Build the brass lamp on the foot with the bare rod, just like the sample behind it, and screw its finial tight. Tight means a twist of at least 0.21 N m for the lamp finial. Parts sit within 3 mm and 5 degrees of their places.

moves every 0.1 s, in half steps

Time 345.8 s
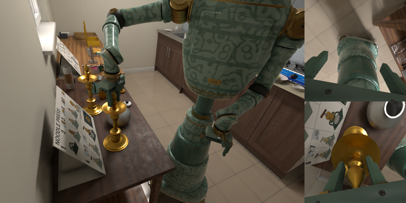C534 R463609402499600500546501589043e456530471 L588657383500600500406500533110e643590428

R502498501501390498500
R500498500501388498500
R500500500500388500500
R500500500500388500500
R500498500501388498500
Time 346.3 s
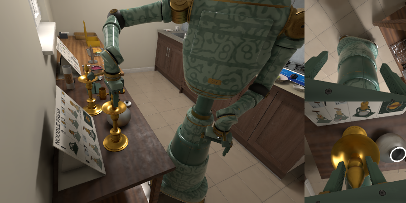C534 R463609402499600500441500580043e456531471 L588657383500600500406500533110e643590428

R500498500501388498500
R502500501501388498500e498496499
R502500501500388500500
R500498500498388499500
R500500500501388498500
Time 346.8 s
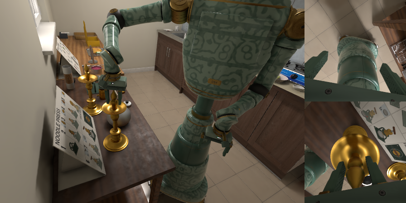C534 R464609402500600500400500491043e456531471 L588657383500600500406500533110e643590428

R500500500501388498500
R500500500500388500500
R500498500500388500500
R502498501500388500500
R502500501501388498500
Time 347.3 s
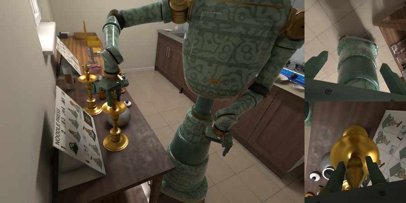C534 R464609402500600500456500410043e456532471 L588657383500600500406500533110e643590428

R500500500501388498500
R500500500500388500500
R500498500498388499500
R502498501498388499500
R502500501501394498500
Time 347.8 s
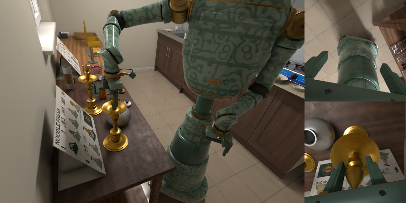C534 R464609402500600500545500411043e456532471 L588657383500600500406500533110e643590428

R500500500500428500500
R501500498500464500481
R500498500
hold
hold
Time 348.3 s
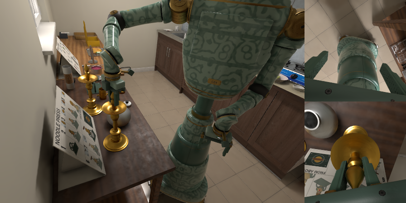C534 R464609402500600500573500432029e457532471 L588657383500600500406500533110e643590428

R500498500500508500494
R500498500500546500500
R500500500500586500500
R500500500501608503500
R500500500501612503500
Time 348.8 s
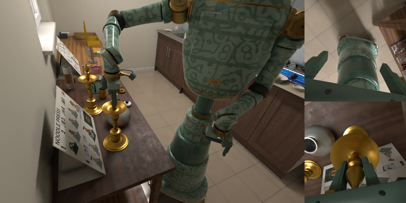C534 R464609402500600499519499402029e456532471 L588657383500600500406500533110e643590428

R501500498501612503500e499492494
R501500498501612503500
R501500498501612503500
R500500500502612501500
R501500498502612501500
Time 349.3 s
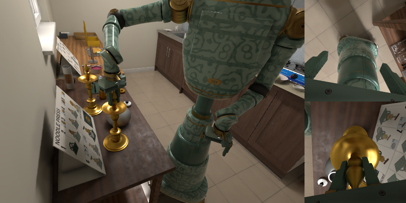C534 R464609402500600499426500432029e456531471 L588657383500600500406500533110e643590428

R501500498502614501500
R501500498502612501500
R501500498502612501500
R501500498502612501500
R501500498502612501500
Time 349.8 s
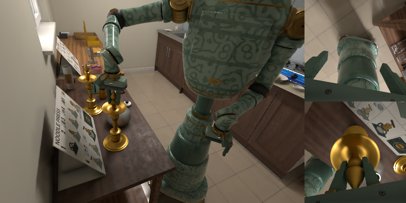C534 R464609402500600499404500528029e456531471 L588657383500600500406500533110e643590428

R501500498502612501500
R501500498502612501500
R501500498502612501500
R500500500502612501500
R500500500502614501500
